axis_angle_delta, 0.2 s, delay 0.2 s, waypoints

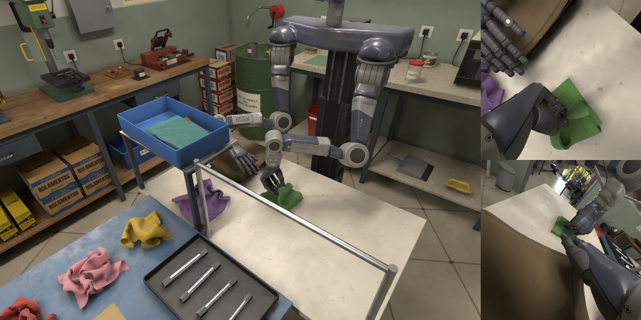R 415 -155 40, 1 14 -99, 7 99 14, 30, tips 56 104 74, 27 144 96, 4 154 102, -18 145 97, -40 123 85. L 418 72 43, -1 59 -81, -1 81 59, 3, tips 15 -31 125, 21 -48 125, 6 -49 125, -13 -47 121, -28 -49 109. Base. Camera 1137 610 845, -55 -59 -58, -71 70 -5

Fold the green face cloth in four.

right position: 0.0 0.1 0.0; gripper: 2.9; thumb: -0.1 0.0 0.0; index: 0.0 0.0 0.0; middle: 0.0 -0.1 0.0; ring: 0.0 0.0 0.0
left position: -0.1 0.0 0.0; rotation: 0.98 0.14 -0.13 0.1; gripper: 2.8; thumb: 0.1 0.6 -0.1; index: 0.0 -2.2 0.0; middle: -0.2 -2.0 0.0; ring: 0.0 -2.0 0.1; little: 0.0 -2.1 0.0
base: 0.0 0.0 0.0
